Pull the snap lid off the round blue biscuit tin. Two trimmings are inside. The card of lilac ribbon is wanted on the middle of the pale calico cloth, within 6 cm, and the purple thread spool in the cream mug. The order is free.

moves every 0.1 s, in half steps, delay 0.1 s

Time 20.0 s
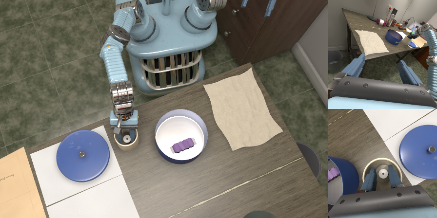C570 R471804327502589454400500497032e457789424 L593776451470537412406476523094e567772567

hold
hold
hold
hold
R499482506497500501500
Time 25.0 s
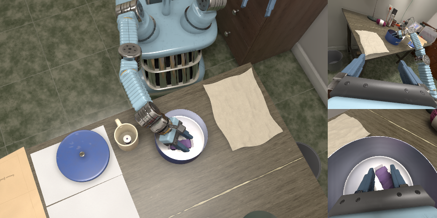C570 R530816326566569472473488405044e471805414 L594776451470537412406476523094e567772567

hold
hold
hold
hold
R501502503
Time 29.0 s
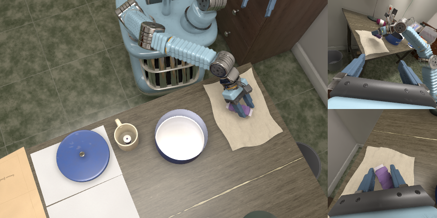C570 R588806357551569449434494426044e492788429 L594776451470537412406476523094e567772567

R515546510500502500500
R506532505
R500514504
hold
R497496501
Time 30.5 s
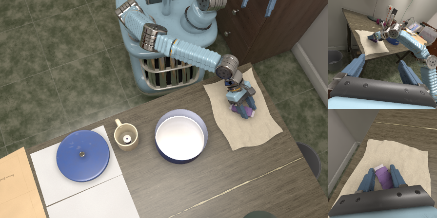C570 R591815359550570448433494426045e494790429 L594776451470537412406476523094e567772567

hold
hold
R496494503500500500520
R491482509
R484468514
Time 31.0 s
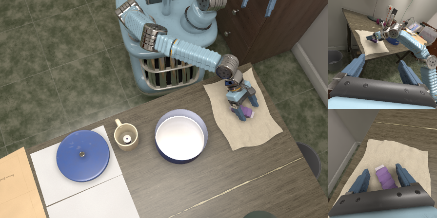C570 R591815359550570448433494426080e494790429 L594776451470537412406476523094e567772567

R474446525
R468430531
R468424535
R470430532
R477448524
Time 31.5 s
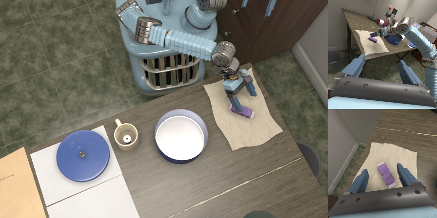C570 R585801366550570448433494426080e489783432 L594776451470537412406476523094e567772567

R482462518
R489480508
hold
R497496501
hold
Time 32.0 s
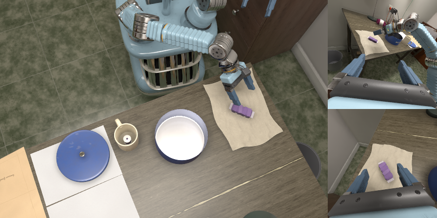C570 R582795368550570448433494426080e487780435 L594776451470537412406476523094e567772567

hold
hold
hold
hold
hold
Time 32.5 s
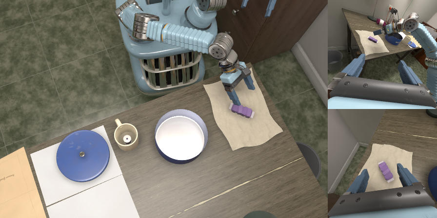C570 R582795369550570448433494426080e487780435 L594776451470537412406476523094e567772567

hold
hold
hold
hold
hold
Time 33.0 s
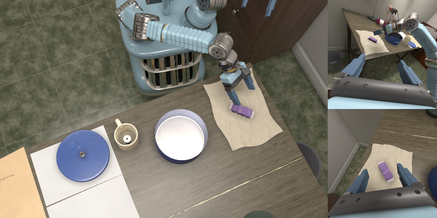C570 R582795369550570448433494426080e487780435 L594776451470537412406476523094e567772567

hold
hold
hold
hold
hold
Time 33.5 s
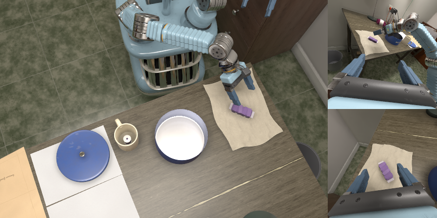C570 R582795369550570448433494426080e487780435 L594776451470537412406476523094e567772567

done
